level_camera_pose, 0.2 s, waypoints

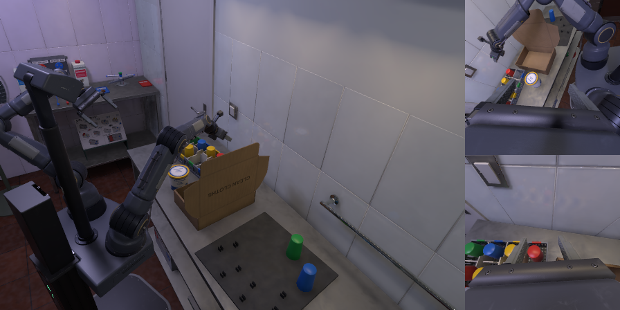R 3 816 1357, 50 66 56, 74 0 -67, 64. L -524 612 1147, 74 66 -16, -52 40 -76, 110. Base. Camera 1982, 3 57 82, 100 -6 0
R501704589550566556574500433064 L369653537574566484448540424110 B500500500

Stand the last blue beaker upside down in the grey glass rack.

R506684574552563558574500433064
